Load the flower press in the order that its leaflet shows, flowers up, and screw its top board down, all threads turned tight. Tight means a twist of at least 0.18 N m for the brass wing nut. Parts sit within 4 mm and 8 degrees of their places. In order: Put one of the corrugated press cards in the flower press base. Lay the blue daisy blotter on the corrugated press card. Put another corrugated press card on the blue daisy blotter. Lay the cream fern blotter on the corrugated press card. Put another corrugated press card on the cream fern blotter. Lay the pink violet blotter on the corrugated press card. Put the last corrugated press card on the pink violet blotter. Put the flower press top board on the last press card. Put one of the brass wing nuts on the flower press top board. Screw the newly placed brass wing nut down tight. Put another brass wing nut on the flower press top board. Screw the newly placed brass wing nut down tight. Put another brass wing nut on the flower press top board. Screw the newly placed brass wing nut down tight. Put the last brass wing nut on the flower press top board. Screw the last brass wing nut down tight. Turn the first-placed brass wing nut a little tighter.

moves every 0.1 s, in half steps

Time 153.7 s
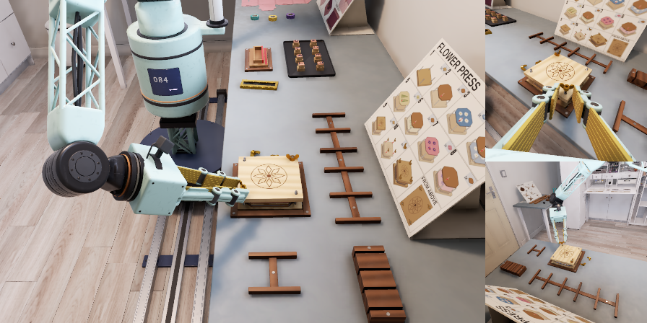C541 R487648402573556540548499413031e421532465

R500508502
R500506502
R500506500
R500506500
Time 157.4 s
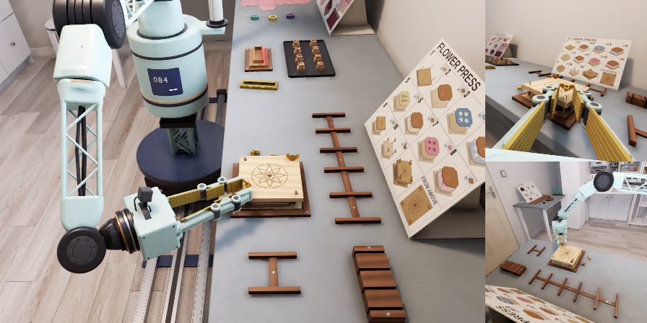C541 R489651404587507549549500413031e415570454

R563494538
R533496520
R511498506
hold
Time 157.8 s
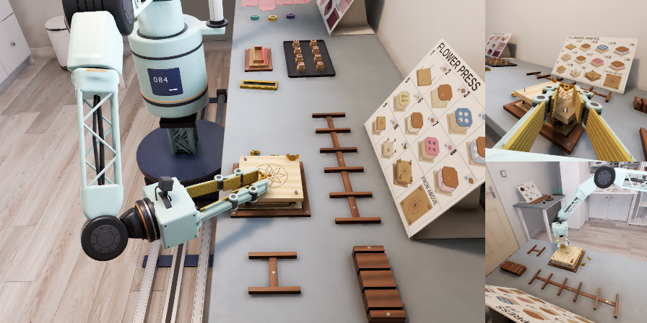C541 R498650409587508549549501413031e421564455

R502498502
hold
R500500500
hold
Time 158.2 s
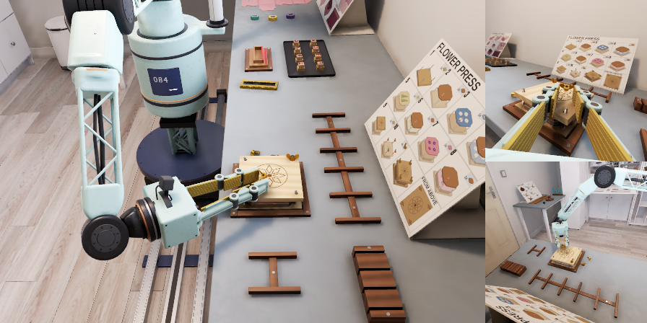C541 R499650409587508549549501413031e422563455

R498500498498500502500
R486498491492500512500
R472496483487500525500
R463496479482500532500
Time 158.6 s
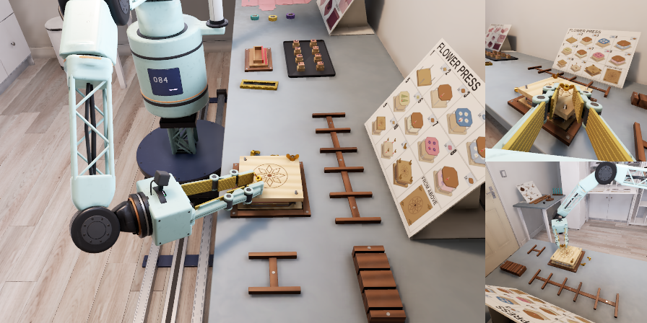C541 R495649407585520548549501413031e420558456

R465496479480498535500
R465496479480498535500
R467496480482498532500
R477498486488500523500
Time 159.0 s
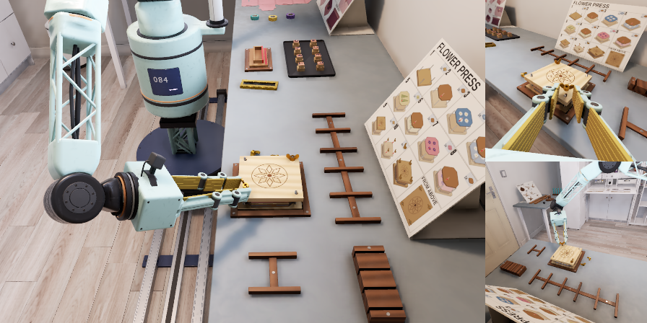C541 R487649403578543545549500413031e419544460

R493502495494500509500
R500506500
R502508500
R500508500
